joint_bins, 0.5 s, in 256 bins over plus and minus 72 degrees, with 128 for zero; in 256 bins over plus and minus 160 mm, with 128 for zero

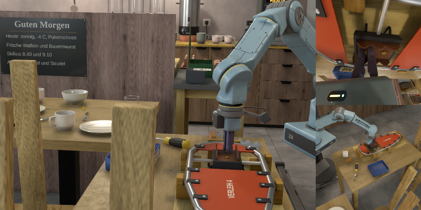R joints -26 52 11 72 -29 67 21, 598 332 76, 0 0 -100, 2 100 0, 9. Torso joints 486. Base. Camera 1077 1418 445, -25 -95 -21, -97 25 2

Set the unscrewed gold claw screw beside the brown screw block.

139 129 148 131 108 130 35 0 128 128 128 128
